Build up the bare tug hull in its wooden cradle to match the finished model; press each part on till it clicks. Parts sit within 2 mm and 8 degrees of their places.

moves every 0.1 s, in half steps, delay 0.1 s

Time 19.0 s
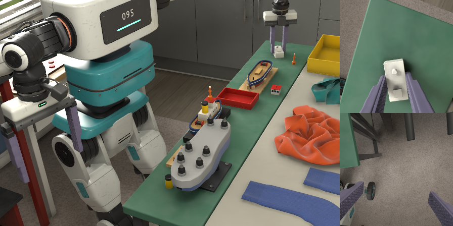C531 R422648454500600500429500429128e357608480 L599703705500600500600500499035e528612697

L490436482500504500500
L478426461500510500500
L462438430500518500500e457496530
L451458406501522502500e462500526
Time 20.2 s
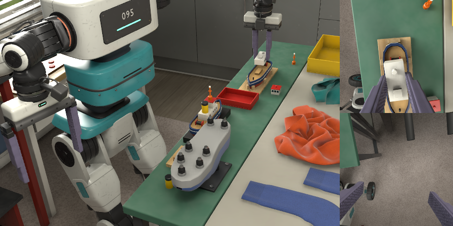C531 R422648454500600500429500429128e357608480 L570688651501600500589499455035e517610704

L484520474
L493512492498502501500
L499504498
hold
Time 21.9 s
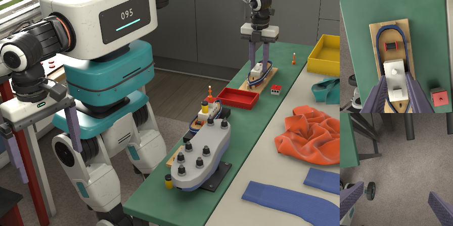C531 R422648454501600500430501429128e357608480 L568696648501600500588500452035e520610703

L500520500
L500514500
L500506500
L500500500
hold
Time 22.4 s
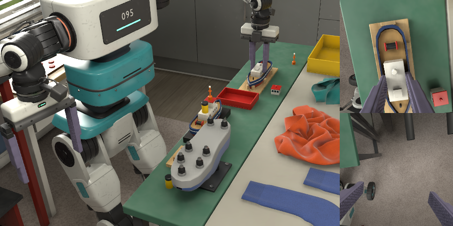C531 R422648454500600500429500429128e357608480 L568695648500600500588500452035e520610703

hold
hold
L500500500500500500515
hold
hold
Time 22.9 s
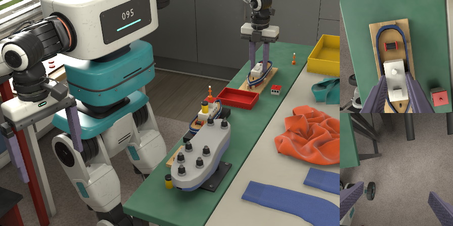C531 R422647454500600500429500429128e357608480 L568695648500600500588500452047e520610703

hold
L500496500
L500490500
L501474498
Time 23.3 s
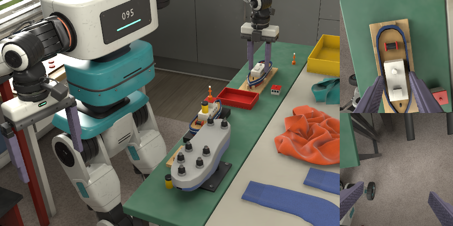C531 R422648454500600500429500429128e357608480 L568694648500600500588500452050e520610703

L503450491
L517450466500498500500
L533472429500494500500
L543500407501492502500
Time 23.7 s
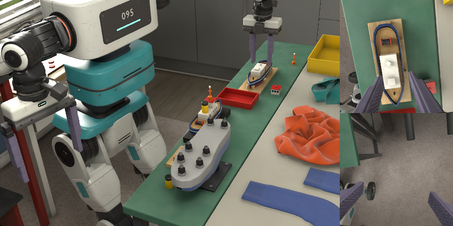C531 R422647454500600500429500429128e357608480 L572685640501600500589499454050e526610699

L544522403501490502500
L534538421500492500500
L522548449499496498500
L513546475e520504477
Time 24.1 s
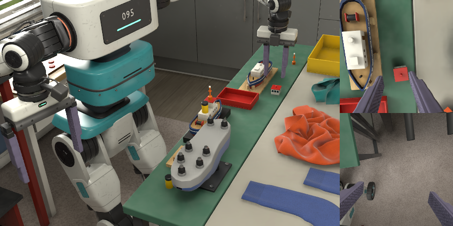C531 R422648454500600500429500429128e357608480 L579693622499600501591501459050e540613685

L506530492e509498489
L501512498
L500504500
hold
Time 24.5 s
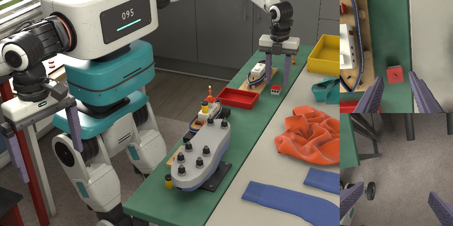C531 R422648454500600500429500429128e357608480 L580697621500600500591500459050e541613683

hold
hold
L501510502500500500497
L499522502
L499528502
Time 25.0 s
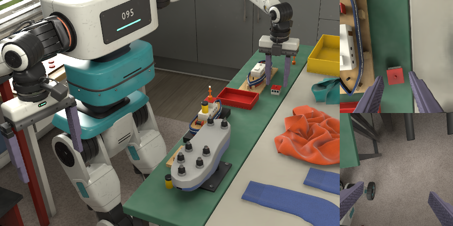C531 R422648454500600500429500429128e357608480 L580699622500600500591500459048e541613683

L501530502
L501522502
L501512502
hold
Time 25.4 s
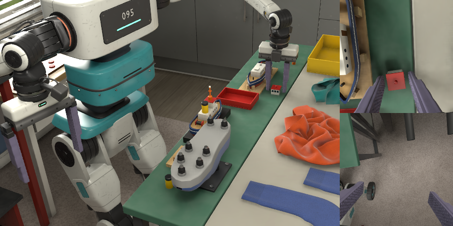C531 R422648454500600500429500429128e357608480 L580704622500600500591500459047e541614682

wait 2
L500500500500500500460
L500500500500500500460
L500500500500500500460
hold
L500500500500500500463
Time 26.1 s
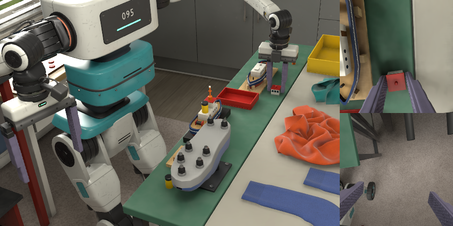C531 R422648454500600500429500429128e357608480 L580704622500600500591500459032e541614683

hold
L500496500
L500488500
L495466506
L488432516
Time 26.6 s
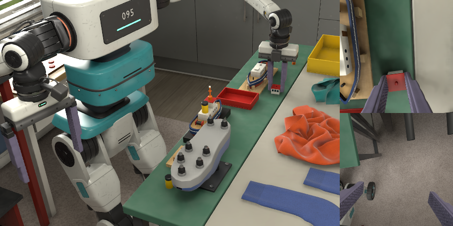C531 R422648454500600500429500429128e357608480 L580702622500600500591500459032e540614684

L474416537500504500500
L453424567501508502500
L445450581501510502500
L447478581501510502500
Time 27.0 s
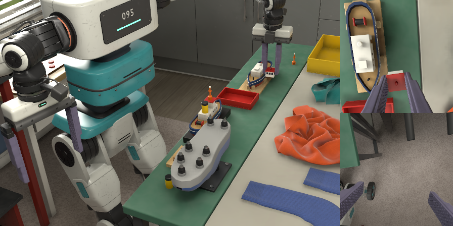C531 R422648454500600500429500429128e357608480 L573686633501600500590499456032e528611697

L459500558
L480512529502502501500
L494512508502502501500
hold
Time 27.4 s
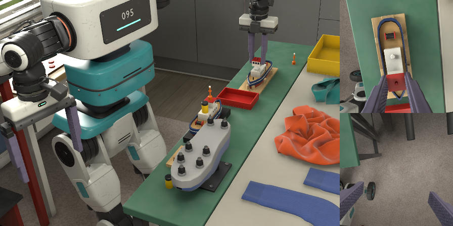C531 R422648454500600500429500429128e357608480 L566686643500600500588500452032e520610703

hold
hold
L500504500
L500508500500498500500
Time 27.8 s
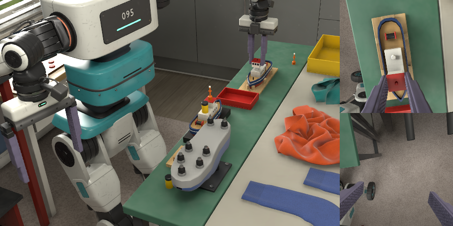C531 R422648454500600500429500429128e357608480 L566686643500600500588500452032e521610702

L500510500
L500510500
L500512500
L502512499
